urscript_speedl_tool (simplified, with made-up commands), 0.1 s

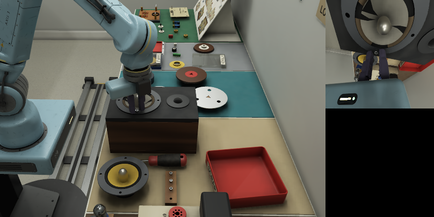R -63 495 675, 0 100 -1, 89 0 46, 15. Base. Camera 641, 0 60 80, 100 1 0

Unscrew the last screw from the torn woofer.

speedl(in_tool([-0.013, -0.003, -0.004, 0.00, 0.04, 2.18]), a=5)
rq_move(202)
set_base([0.000, 0.000, 0.00])
